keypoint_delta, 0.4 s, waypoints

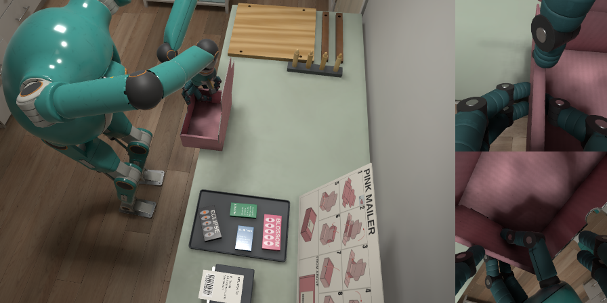R -126 999 838, -16 98 12, -87 -9 -48, 100, tips 0 -59 146, 12 58 147, -12 58 146. L -103 1059 878, 56 82 -12, -15 -4 -99, 3, tips 0 13 143, 12 -7 145, -12 -7 145. Base. Camera 1095, -3 86 51, 100 3 0

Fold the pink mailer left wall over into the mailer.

R500510496503501502495499498t500499500i500501500m500500500 L500505500500501505498500496t500480490i500519490m500519491 B500499500
